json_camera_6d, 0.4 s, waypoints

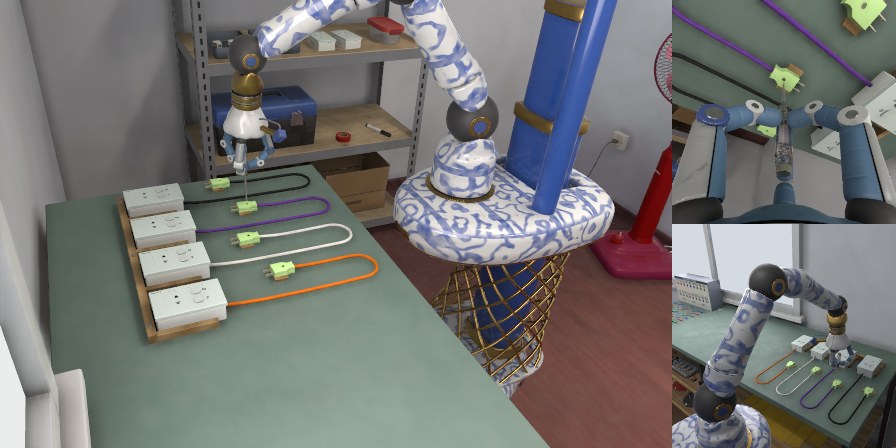R -195 -118 1243, -12 80 58, -91 15 -39, 7, tips 0 -11 131, 9 7 131, -11 7 131. Base. Camera 686, 5 -84 -54
{"arm": {"position": [-0.195, -0.118, 1.243], "rotation": [0.405, 0.575, -0.711, -0.907, 0.155, -0.392], "gripper": 0.007, "thumb": [0.000, -0.011, 0.131], "index": [0.009, 0.007, 0.131], "middle": [-0.011, 0.007, 0.131]}, "base": [0.000, 0.000, 0.000]}

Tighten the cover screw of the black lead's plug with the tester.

{"arm": {"position": [-0.200, -0.119, 1.245], "rotation": [0.938, 0.275, -0.212, -0.324, 0.471, -0.821], "gripper": 0.000, "thumb": [-0.001, -0.001, 0.125], "index": [-0.008, 0.001, 0.120], "middle": [0.012, -0.005, 0.106]}, "base": [0.000, 0.000, 0.000]}
